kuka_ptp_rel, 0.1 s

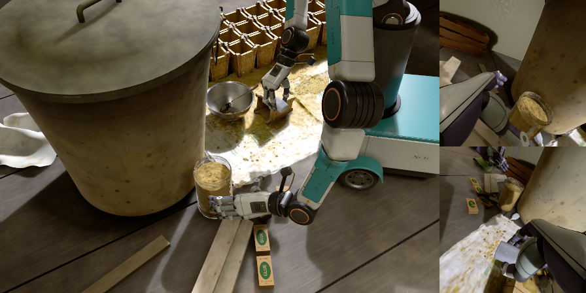R joints 52 37 -106 100 -22 -33 77, 291 -6 153, -13 11 -98, 66 75 0, 35, tips 15 19 122, 24 68 123, 7 69 123, -8 29 66, -17 31 58. L joints 7 53 -48 59 51 57 80, 358 421 202, 56 -71 -43, -79 -61 0, 93, tips 15 32 109, 21 -125 104, 4 -126 109, -13 -126 105, -30 -120 82. Torso joints 6. Camera 183 1193 1204, 18 -67 -72, -98 -22 -4

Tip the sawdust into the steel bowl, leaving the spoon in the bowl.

R: PTP_REL {A1 2.23, A2 -2.27, A3 -2.20, A4 -2.88, A5 2.55, A6 3.47, A7 -2.11}
R: GRIP(19.7)
